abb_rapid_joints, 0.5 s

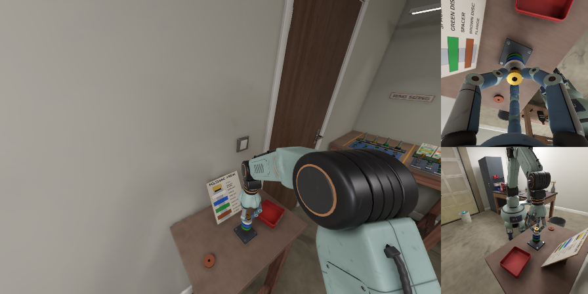R joints -6 26 95 -1 52 163, 509 51 127, 1 0 -100, -92 -39 -1, 26, tips 0 -21 147, 18 11 147, -18 10 147. Torso joints 282. Base. Camera 64 204 702, 89 -6 -45, -7 -100 0
MoveAbsJ [-5.6,25.8,94.5,-0.8,51.9,163.2], vmax, fine, tool0;
g_MoveTo 25.6;
Set_thumb [0.0,-20.8,146.7];
Set_index [18.3,10.8,146.8];
Set_middle [-17.6,10.2,146.6];
Set_torso [281.6];
Set_base [0.0,0.0,0.0];

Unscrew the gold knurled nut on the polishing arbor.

MoveAbsJ [-5.7,25.8,94.5,-1.1,52.0,107.3], vmax, fine, tool0;
g_MoveTo 6.7;
Set_thumb [0.0,-8.4,141.7];
Set_index [2.6,1.1,138.8];
Set_middle [-2.3,0.9,138.7];
Set_base [-0.3,0.1,0.0];
